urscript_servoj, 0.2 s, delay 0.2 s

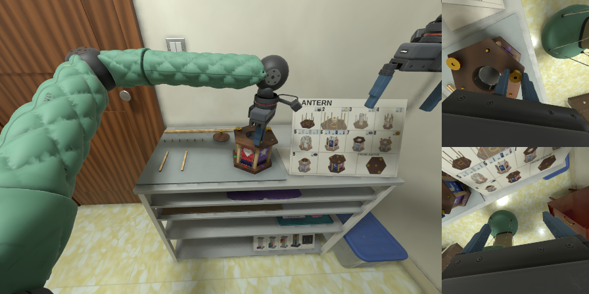R joints 129 67 -97 120 -62 107 -124, 561 -356 320, 0 0 -100, 0 -100 0, 110. L joints 109 27 -92 116 107 -89 156, 596 -48 164, 0 1 -100, -92 39 0, 25. Torso joints 451. Base. Camera 146 11 446, 80 13 -59, 16 -99 0
servoj([2.2476, 1.1733, -1.6882, 2.0961, -1.0849, 1.8702, -2.1596]) # right
rq_move(0) # right
servoj([1.8956, 0.4659, -1.6028, 2.0302, 1.8728, -1.5482, 2.7225]) # left
rq_move(196) # left
set_torso([0.451])
set_base([0.000, 0.000, 0.0000])

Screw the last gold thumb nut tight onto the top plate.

servoj([2.2485, 1.1733, -1.6876, 2.0964, -1.0841, 1.8708, -2.1590]) # right
servoj([1.9073, 0.4656, -1.5892, 2.0220, 1.8921, -1.5625, 2.7187]) # left
rq_move(208) # left
set_base([0.000, 0.000, -0.0001])
